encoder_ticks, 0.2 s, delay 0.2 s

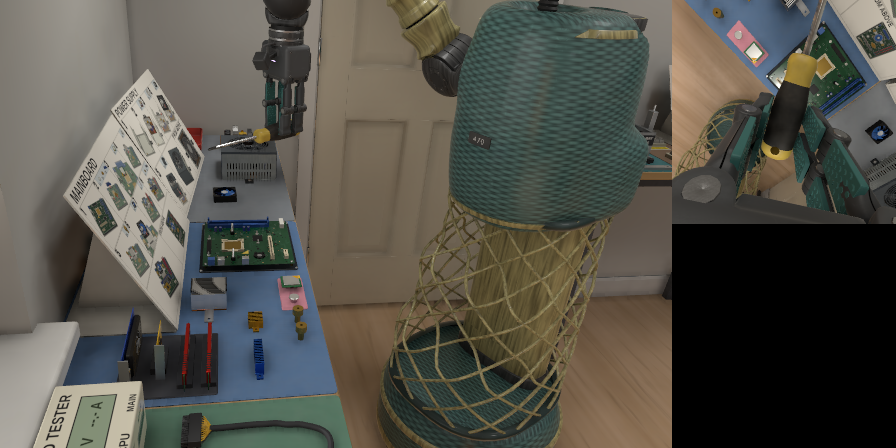R joints 148 28 37 113 -45 -62 45, 648 -131 314, -1 0 -100, 7 -100 0, 32. Torso joints 578. Base. Camera 1237 756 638, -57 -68 -45, -79 61 7
3732,2362,2464,3336,1531,1342,2562,32,578,0,0,2048

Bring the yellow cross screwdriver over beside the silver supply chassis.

3732,2359,2465,3336,1531,1342,2563,0,578,0,0,1967
